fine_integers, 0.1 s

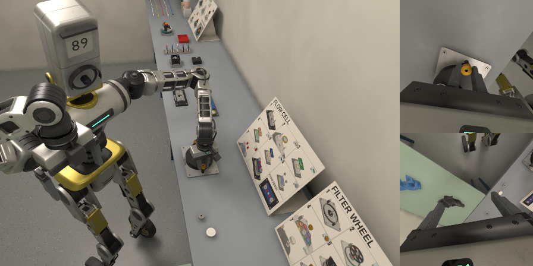R 327 -236 1313, 0 0 -100, 0 100 0, 110. L 372 258 902, 0 0 -100, -59 -81 0, 24. Base. Camera 769 -427 1833, -38 62 -68, 84 55 3
32730,-23632,131264,9,-31405,-23,11000,37204,25820,90210,29850,-9746,-3,2378,0,0,0

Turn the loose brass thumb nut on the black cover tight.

32709,-23611,131277,7,-31407,-23,11000,37205,25819,90210,29862,-9718,-9,3378,0,8,1
